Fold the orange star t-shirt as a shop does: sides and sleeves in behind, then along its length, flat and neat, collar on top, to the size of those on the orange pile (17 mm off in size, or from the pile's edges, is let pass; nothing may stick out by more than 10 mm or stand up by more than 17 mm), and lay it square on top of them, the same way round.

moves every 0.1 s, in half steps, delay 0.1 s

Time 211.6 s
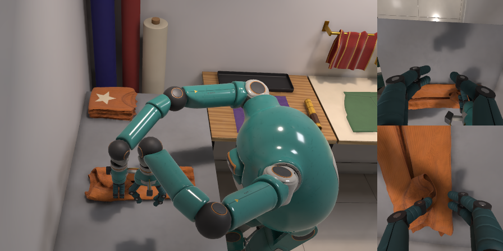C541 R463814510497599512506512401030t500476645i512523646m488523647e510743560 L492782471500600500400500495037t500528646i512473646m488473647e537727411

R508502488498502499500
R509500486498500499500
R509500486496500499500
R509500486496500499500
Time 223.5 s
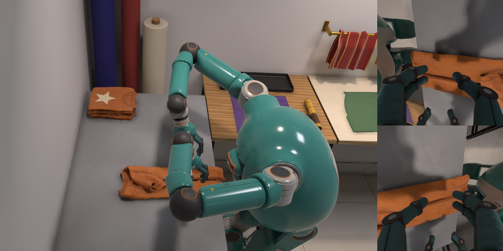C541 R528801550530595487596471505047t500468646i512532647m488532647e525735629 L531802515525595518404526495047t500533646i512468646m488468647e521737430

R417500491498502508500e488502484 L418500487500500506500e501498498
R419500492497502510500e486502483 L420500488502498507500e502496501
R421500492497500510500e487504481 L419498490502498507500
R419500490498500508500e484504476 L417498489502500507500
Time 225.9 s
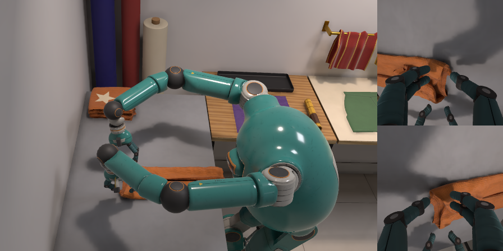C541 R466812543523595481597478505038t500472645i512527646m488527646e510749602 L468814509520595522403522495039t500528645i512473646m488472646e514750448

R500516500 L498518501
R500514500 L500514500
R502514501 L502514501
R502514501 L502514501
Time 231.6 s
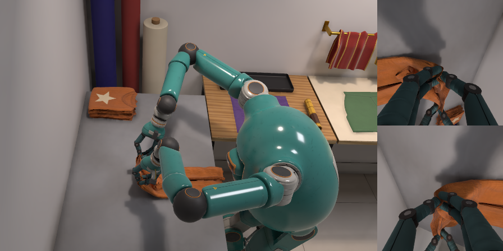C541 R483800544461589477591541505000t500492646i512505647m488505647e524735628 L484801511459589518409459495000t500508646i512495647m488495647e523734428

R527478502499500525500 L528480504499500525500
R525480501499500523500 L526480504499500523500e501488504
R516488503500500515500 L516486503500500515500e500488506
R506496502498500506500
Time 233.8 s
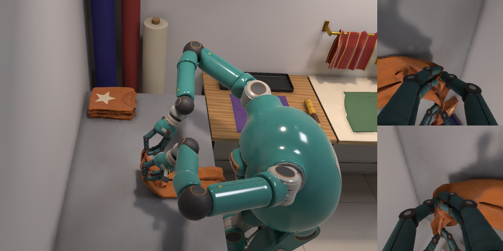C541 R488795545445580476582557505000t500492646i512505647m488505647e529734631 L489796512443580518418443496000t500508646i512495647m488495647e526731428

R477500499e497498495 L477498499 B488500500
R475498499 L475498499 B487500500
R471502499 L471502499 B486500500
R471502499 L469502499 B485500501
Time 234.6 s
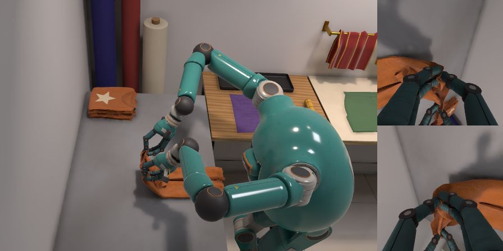C541 R488795544445580476582557505000t500492646i512505647m488505647e539735629 L490796511443580518418443496000t500508646i512495647m488495647e537733429

R467500498 L467500498e498496508 B484500500
R467500498 L469500499 B484500500
R471500499 L471498498 B485500500
R473502500 L471502498 B486500500
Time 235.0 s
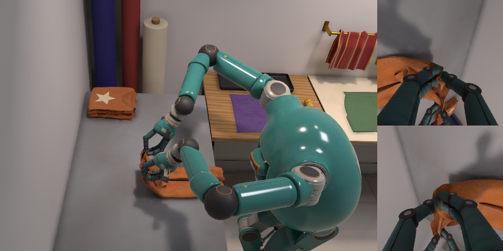C541 R488795544445580476582557505000t500492646i512505647m488505647e544735627 L490796511443580518418443496000t500508646i512495647m488495647e544733430

R473500498 L473500500 B487500500
R473500498 L475500499 B488500500
R477500499 L478500497 B489500500
R482500499 L482500499 B491500500
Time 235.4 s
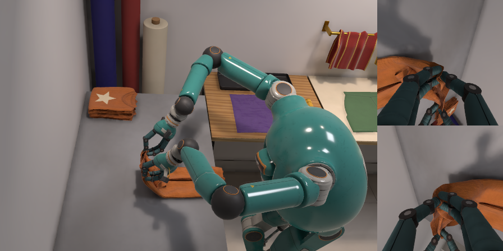C541 R488795544445580476582557505000t500492646i512505647m488505647e549736626 L489796511443580518418443496000t500508646i512495647m488495647e549734432

R484500499 L484502499 B492500501
R487500500502500501500 L485500500 B494500501
R490500499 L492500500 B495500500
R494500500 L494500500 B497500499
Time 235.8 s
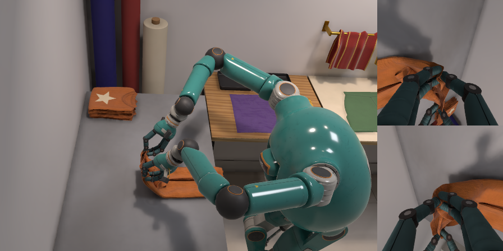C541 R488795544445580476582557505000t500492646i512505647m488505647e551736624 L489796511443580518418443495000t500508646i512495647m488495647e552734433

hold
hold
hold
hold
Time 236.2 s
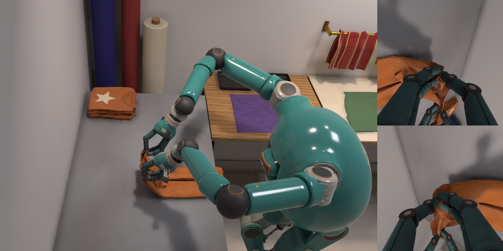C541 R488795544445580476582557505000t500492646i512505647m488505647e552736624 L489796511443580518418443495000t500508646i512495647m488495647e553735433

hold
R504492501500500506500 L504492501500500506500
R506484500498500512500 L506484502498500512500
R508480500497500516500 L508480500499500516500
R508482500499500516500 L510482501499500516500
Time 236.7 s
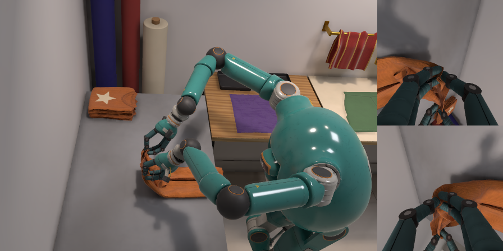C541 R488794544442578476579561505000t500492646i512505647m488505647e553736625 L490795512440578518421439496000t500508646i512495647m488495647e553734433

R508482500500500515500 L510484501500500515500
R506482500498500514500 L508482502498500514500
R504488501 L504488501500500508500
hold
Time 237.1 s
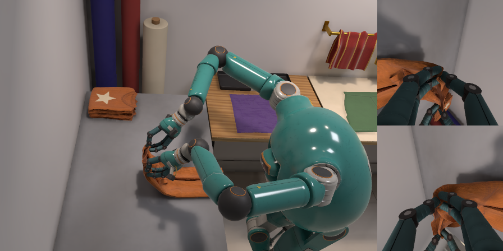C541 R490789544433570475571570504000t500492646i512505647m488505647e554736628 L492791512431570517428430496000t500508646i512495647m488495647e554734431

L500502500
hold
hold
hold
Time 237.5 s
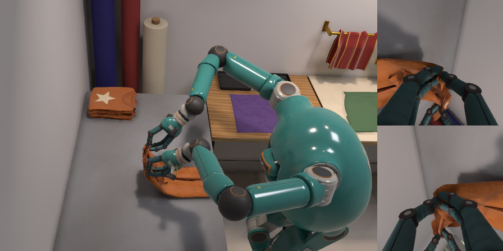C541 R490789545432569475571570504000t500492646i512505647m488505647e555736628 L492790512430569517429430496000t500508646i512495647m488495647e554734431

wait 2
B499500500
B492499500
B479499500
L506496502499500502500 B465498500
B453497500
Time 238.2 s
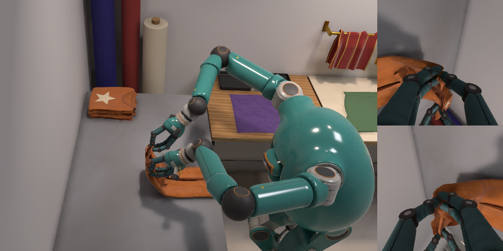C541 R495790545433570475571570504000t500492646i512505647m488505647e559736629 L497791512430570517429430496000t500508646i512495647m488495647e558734431

B445497500
B441497500
B441496500
B444496500
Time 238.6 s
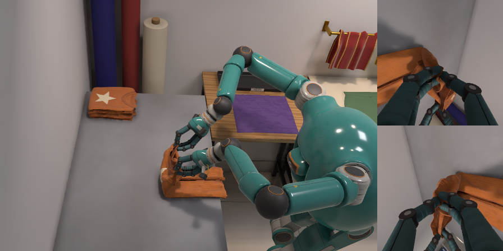C541 R520789548432569475571570504000t500492646i512505647m488505647e581736631 L522790515430569517429429496000t500508646i512495647m488495647e580734434

B452497500
B462498500
B475499500
B489500500
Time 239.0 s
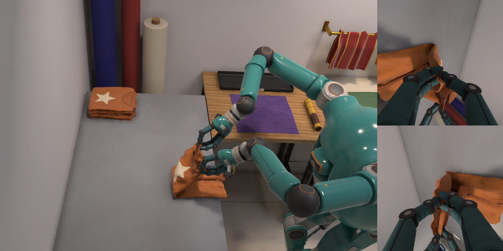C541 R541788550432569475571571504000t500492646i512505647m488505647e603736633 L542790517430569517430429496000t500508646i512495647m488495647e602734436

hold
hold
R498502499
hold
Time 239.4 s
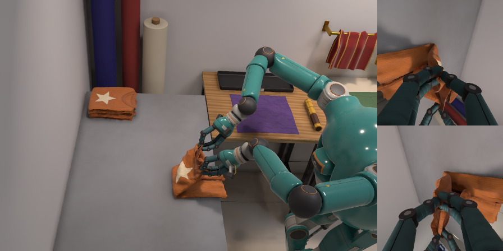C541 R541789550432569475571570504000t500492646i512505647m488505647e606736633 L543791517430569517429429496000t500508646i512495647m488495647e605734436

hold
hold
hold
hold
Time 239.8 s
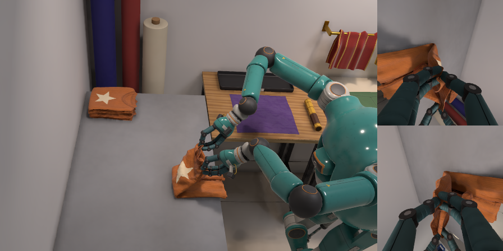C541 R541789550432569475571570504000t500492646i512505647m488505647e606736633 L543790517430569517429429496000t500508646i512495647m488495647e605734436

hold
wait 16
R506506500 L508506500
R514512502 L514512502
R516514503 L516514501
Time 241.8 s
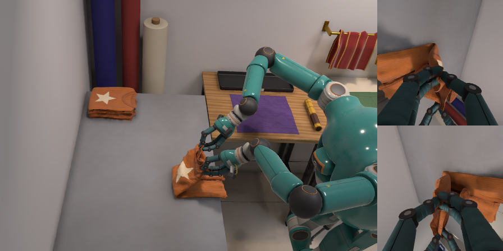C541 R542790550432569475571570504000t500492646i512505647m488505647e606736633 L544791517430569517429429496000t500508646i512495647m488495647e605734436

R515514500 L516514501
R516514501 L516514501500498500500
R516514501 L516516501
R516514503 L518516503
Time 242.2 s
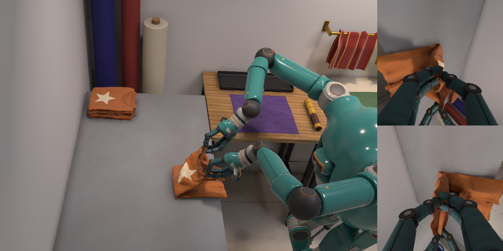C541 R546793550432569475571571504000t500492646i512505647m488505647e606738634 L548794517430569517429429496000t500508646i512495647m488495647e605736436

R515516500500498500500 L516514501
R515516500 L515514500
R515516500 L512516502
R512518502 L514518502
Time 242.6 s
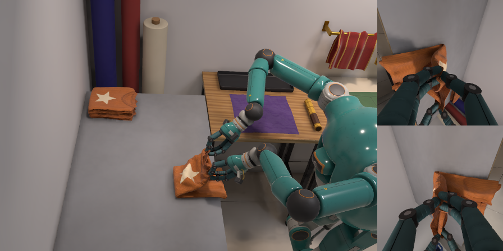C541 R549796550433569475571571505000t500492646i512505647m488505647e607740635 L551798518430569517429429496000t500508646i512495647m488495647e604738436

R512518502 L514518502e498506501
R513518500 L512518502e498506501
R512518502 L512518502500498500500e497508503
R512518502 L513518500
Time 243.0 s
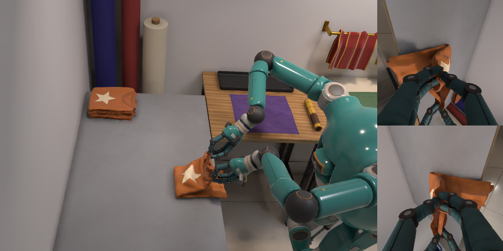C541 R552800551432569475571571505000t500492646i512505647m488505647e607742636 L554802518430569516429429496000t500508646i512495647m488495647e604740436

R512518502 L512518502
R515518500 L514520502
R512518502 L512518502
R510518501500498500500 L510518501
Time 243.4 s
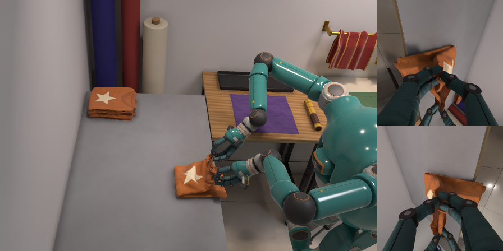C541 R555804551432569475571571505000t500492646i512505647m488505647e607744636 L557806518430569516429429495000t500508646i512495647m488495647e603743437

R508520500 L510520501
R508522500 L510522501
R508520500 L508520500
R508520502 L508520500500498500500e497508503
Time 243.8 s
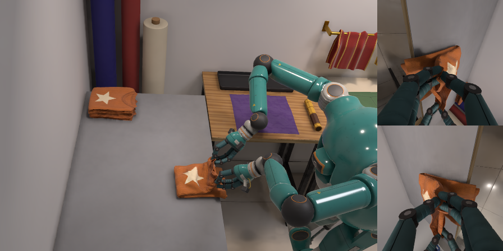C541 R556809551433569474571571506000t500492646i512505647m488505647e607747637 L559810519430569516429429495000t500508646i512495647m488495647e603746437

R508520502 L508522500
R508522500 L508520502
R508520500500498500500 L508520500
R504512499
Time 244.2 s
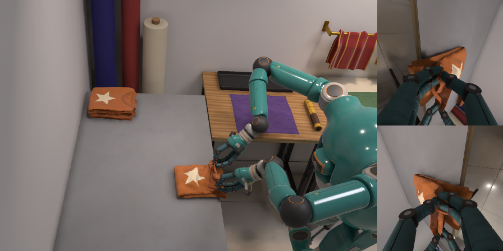C541 R558814551433569474571571506000t500492646i512505647m488505647e607750637 L561815519429569515430429495000t500508646i512495647m488495647e602749439

L502504501
hold
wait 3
L498500499
hold
